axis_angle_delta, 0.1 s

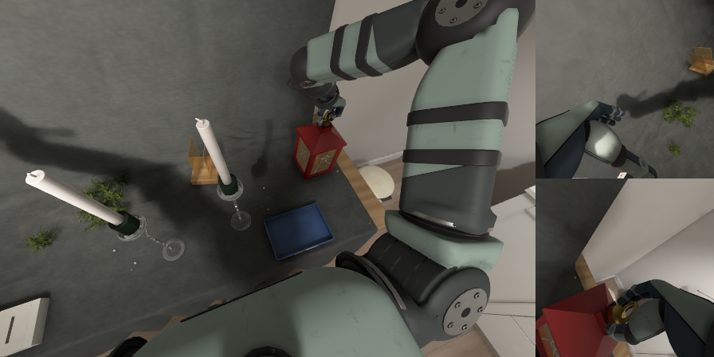R 510 -357 239, -1 -1 -100, 30 -95 0, 30, tips 13 18 105, 20 61 105, 6 60 106, -8 34 55. L 419 553 519, 0 0 -100, -98 19 0, 81, tips 13 10 103, 18 -89 104, 3 -90 105, -11 -90 102. Base. Head -20 59. Camera 118 -21 686, 48 -18 -86, -34 -94 0

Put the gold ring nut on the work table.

right position: 0.0 0.0 0.0; gripper: 0.8; thumb: 0.0 0.5 0.0; index: 0.0 -0.5 0.0; middle: 0.0 -0.4 0.0; ring: 0.0 0.0 0.0
left position: 0.0 0.0 0.0; thumb: 0.0 0.0 0.0
base: 0.0 0.0 0.0
